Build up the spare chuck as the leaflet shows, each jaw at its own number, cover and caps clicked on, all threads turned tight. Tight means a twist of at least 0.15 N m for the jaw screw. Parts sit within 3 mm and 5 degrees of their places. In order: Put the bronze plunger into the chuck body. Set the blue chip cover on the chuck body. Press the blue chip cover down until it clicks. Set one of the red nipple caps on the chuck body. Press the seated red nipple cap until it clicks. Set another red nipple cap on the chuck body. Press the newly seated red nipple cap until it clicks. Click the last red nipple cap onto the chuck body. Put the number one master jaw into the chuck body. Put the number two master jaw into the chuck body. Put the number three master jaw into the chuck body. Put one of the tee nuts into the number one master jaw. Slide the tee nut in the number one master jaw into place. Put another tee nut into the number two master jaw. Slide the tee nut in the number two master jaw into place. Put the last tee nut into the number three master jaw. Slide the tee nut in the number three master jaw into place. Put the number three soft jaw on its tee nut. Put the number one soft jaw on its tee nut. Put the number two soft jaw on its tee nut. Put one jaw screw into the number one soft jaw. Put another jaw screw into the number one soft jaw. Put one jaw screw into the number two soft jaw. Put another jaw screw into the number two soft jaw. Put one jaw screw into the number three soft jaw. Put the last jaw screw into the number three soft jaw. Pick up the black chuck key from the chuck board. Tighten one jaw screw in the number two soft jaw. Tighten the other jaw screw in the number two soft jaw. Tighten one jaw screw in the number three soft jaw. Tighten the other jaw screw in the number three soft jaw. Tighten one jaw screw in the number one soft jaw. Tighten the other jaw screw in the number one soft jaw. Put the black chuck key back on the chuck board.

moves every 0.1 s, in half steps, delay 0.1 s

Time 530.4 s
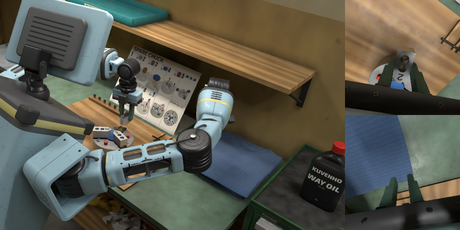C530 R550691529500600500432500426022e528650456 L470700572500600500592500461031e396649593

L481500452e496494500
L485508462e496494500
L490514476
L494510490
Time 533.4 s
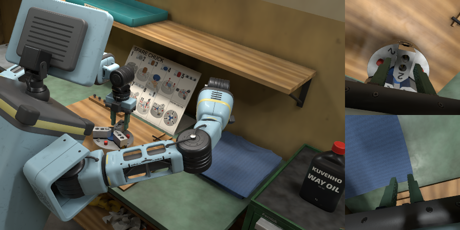C530 R549691529500600500432500426022e528650456 L465702561500600500592500461047e395648593

L497460536500532500500
L493484556500550500500
L491508572500564500500
L491520578500570500500e474522520
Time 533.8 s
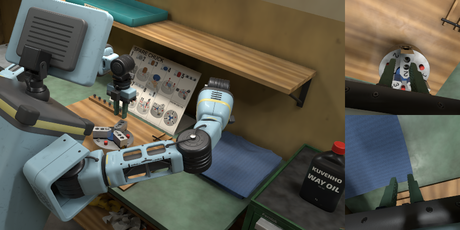C530 R549690529500600500432500426022e528650456 L465694568500600500581500441029e392647594

L491520578500572500500e474520518
L491520578500572500500e476522516
L491520578500572500500e480524514
L491522578502572500500e482522512
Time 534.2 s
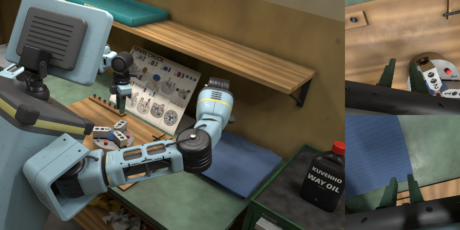C530 R549691529500600500432500426022e528650456 L463698585500600499540499408029e387652598

L491518578502572500500e486514508
L491520578500572500500
L491520580500572500500
L491518580502572498500
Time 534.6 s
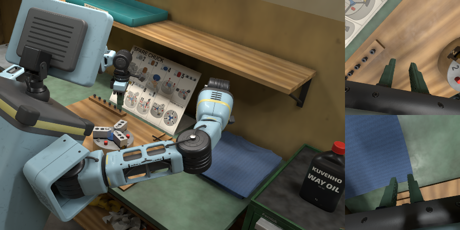C530 R549691529500600500432500426022e528651456 L460703603500600499487499401029e384657601

L491520574502570498500
L493514558502556500500
L497510540500540500500e506500498
L498506520500520500500
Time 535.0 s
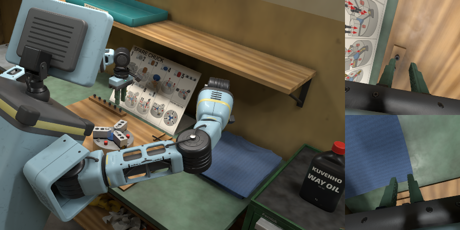C530 R549690529500600500432500426022e528651456 L458707618500600500442500418029e384660601

L500502506502506500500
hold
hold
L502522500
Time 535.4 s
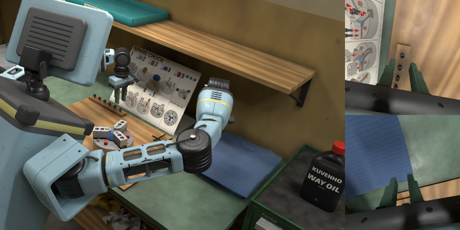C530 R549691529500600500432500426022e528650456 L458708621500600500435500424029e384660601

L504544498
L502548498
L500538500
L500522500
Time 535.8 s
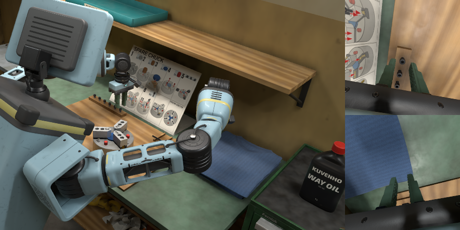C530 R549691529500600500432500426022e528650456 L459715621500600500435500424029e384664601

hold
hold
L500498500500500500471
hold
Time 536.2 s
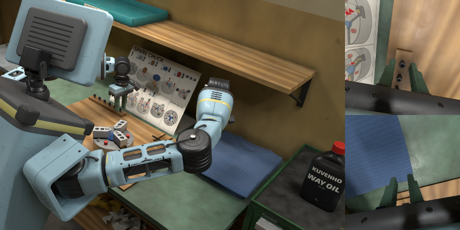C530 R549690529500600500432500426022e528650456 L459718621500600500435500424029e384665602

hold
hold
hold
hold
L500468500
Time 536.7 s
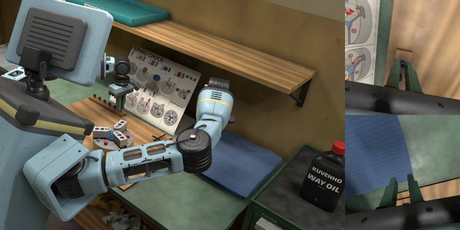C530 R549691529500600500432500426022e528650456 L459717621500600500435500424012e384665602

L502438496
Re500498500 L505424470500502500500e502458496
L507430438500504500500
L508442410500506500500
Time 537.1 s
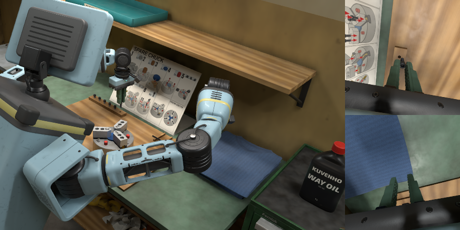C530 R549690529500600500432500426022e528650456 L460705616500600500434500425012e385660601

L510458392498508500500
L512464384498510502500e514474488
L514466384498510500500
L514466382498510500500
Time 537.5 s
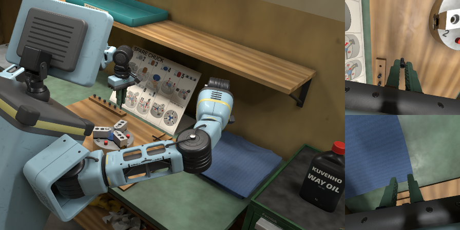C530 R549691529500600500432500426022e528651456 L462695593500600500430500429012e386654599

L512468382498510500500
L512480382500510500500
L514490380500510500500e543480469
L514496380498510500500
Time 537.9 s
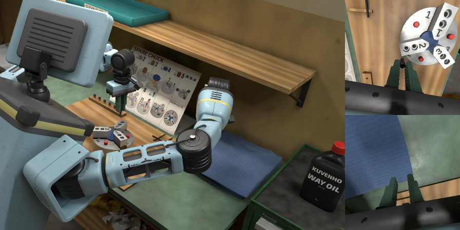C530 R549690529500600500432500426022e528651456 L465690567500600500424500435012e393649595

L512498386498508500500
L508502406498508500500
L507500434500506500500
L503500466
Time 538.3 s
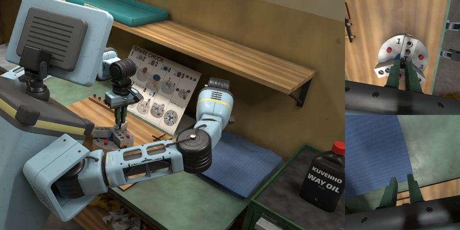C530 R550691529500600500432500426022e528650456 L467690545500600500420500439012e403647587

L502498490
hold
hold
hold
hold
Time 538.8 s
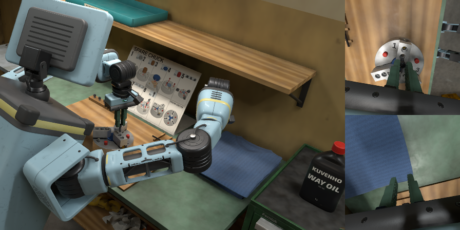C530 R549691529500600500432500426022e528650456 L468689542500600500420500440012e405647585

L500504500
L498508500
L498510500
L500510502
L500510502
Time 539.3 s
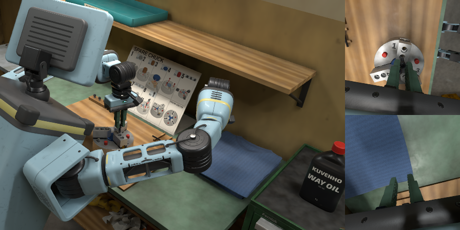C530 R549690529500600500432500426022e528650456 L467691542500600500420500440012e405647585

L500510500
L500510498
L500510498
L500510500
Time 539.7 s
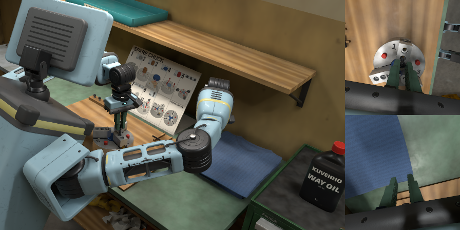C530 R549691529500600500432500426022e528650456 L468693542500600500420500440012e405649586

L500510500
L500508500
L500506500e498496500
hold
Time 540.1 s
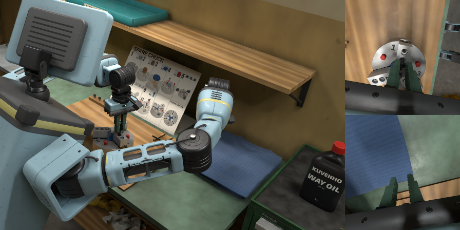C530 R549691529500600500432500426022e528650456 L468695542500600500420500440012e405650586

L500502500
L500502500
hold
L500502500
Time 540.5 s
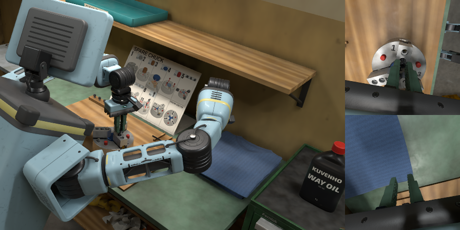C530 R549690529500600500432500426022e528650456 L468696542500600500420500440012e405649586

L500504500
L500506500
L500508500
L500510500
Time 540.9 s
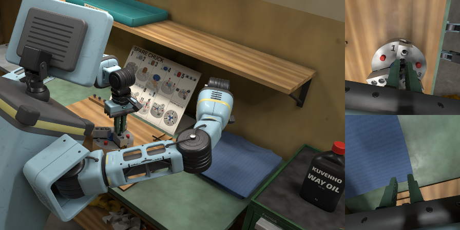C530 R549690529500600500432500426022e528650456 L468697542500600500420500440012e405650586

L500512500
L500512500
L500512500
L500508500500500500512
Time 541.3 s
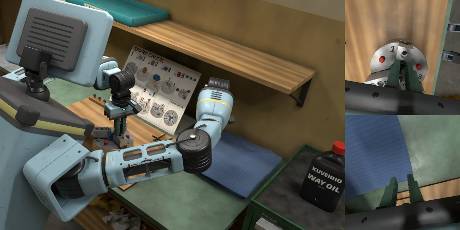C530 R549691529500600500432500426022e528650456 L468699542500600500420500440012e405651587

hold
hold
hold
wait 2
L500490500
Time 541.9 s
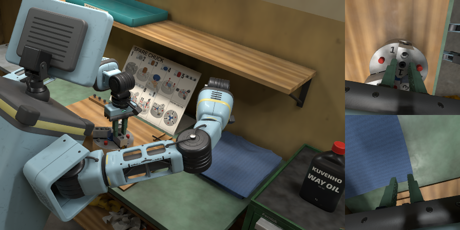C530 R549691529500600500432500426022e528650456 L468700542500600500420500440024e405652587

L498478504500500500505
L496468524500498500500
L491466550500496500500
L485484580500494500500
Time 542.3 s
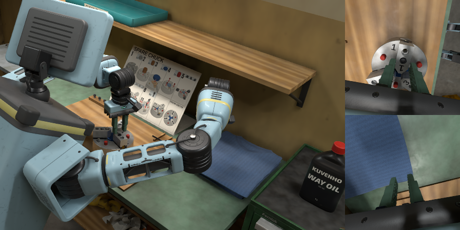C530 R549691529500600500432500426022e528650456 L467696544500600500420500439029e404650587

L482508600500492500500e447506539
L480522610500492502500
L480520610500492500500
L480522610500492500500
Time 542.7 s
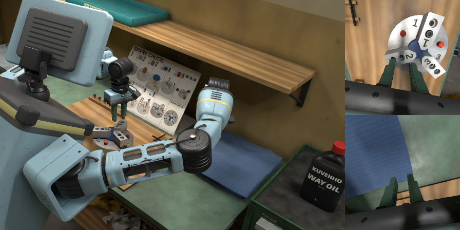C530 R549690529500600500432500426022e528650456 L463696564500600500424500435029e394651595

L478522612502492500500
L480520610502492500500e456512521
L480520610500492500500e464510517
L480520610500492500500e470514515
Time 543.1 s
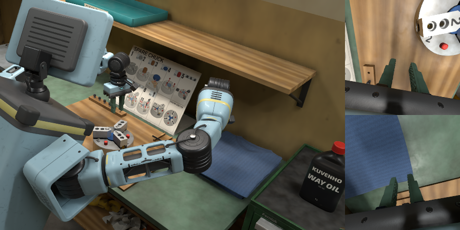C530 R549691529500600500432500426022e528651456 L459700589500600500428500431029e383655601

L480522612502492500500e478514510
L480522610502492500500e486510508
L480520604500492500500
L486514582500492500500
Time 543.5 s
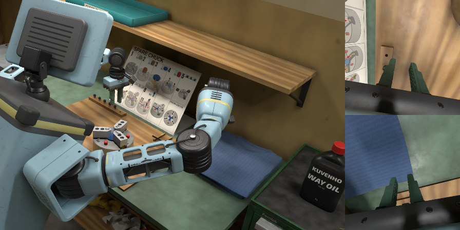C530 R549691529500600500432500426022e528651456 L454705613500600500432499426029e378658603

L489510558502494500500
L495504530
hold
hold
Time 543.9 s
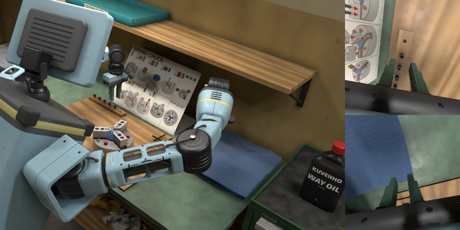C530 R549690529500600500432500426022e528651456 L451707626500600500435500424029e378660603

hold
L504524498
L504548498
L502554498
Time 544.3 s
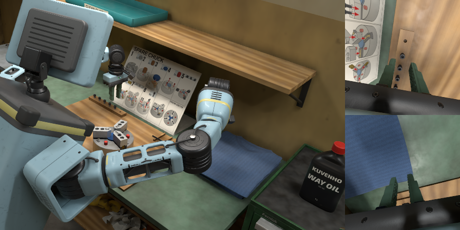C530 R549690529500600500432500426022e528651456 L452709626500600500435500424029e379661603

L502540500
L500522500
hold
hold
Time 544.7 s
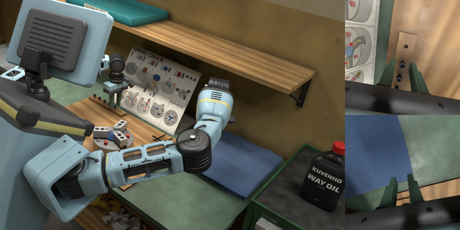C530 R549691529500600500432500426022e528651456 L452718626500600500435500424029e379666604

L500500500500500500471
hold
hold
hold
